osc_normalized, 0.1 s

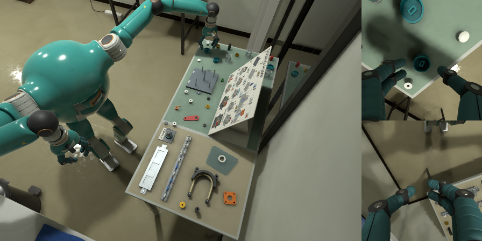R 417 -203 222, 0 0 -100, 0 100 0, 21, tips 0 -20 145, 12 18 146, -12 18 146. L 311 734 47, 0 1 -100, -50 -87 0, 55, tips 0 37 146, 12 -36 147, -12 -36 147. Base. Camera 889 -181 965, -33 38 -86, 76 65 0

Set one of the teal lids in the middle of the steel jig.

[0.000, 0.000, 0.000, 0.000, 0.000, 0.000, 0.66, 0.000, 0.000, 0.000, 0.000, 0.000, 0.000, 0.000, 0.000, 0.000, -0.004, -0.004, -0.031, 0.000, 0.000, 0.000, 0.28, 0.000, 0.000, 0.000, 0.000, 0.000, 0.000, 0.000, 0.000, 0.000, 0.000, 0.000, 0.000]
